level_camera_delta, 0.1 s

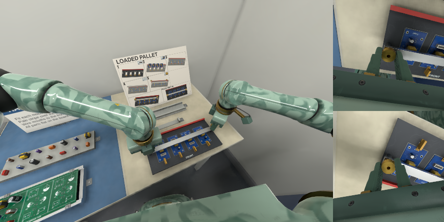R 228 454 288, 0 100 0, -55 1 -84, 24. L -74 453 169, 0 100 1, 93 0 36, 26. Base. Head -10 50. Camera 522, 0 77 64, 100 0 0

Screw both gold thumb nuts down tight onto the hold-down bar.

R500500501500557500494 L500500500500557500490 B500500500
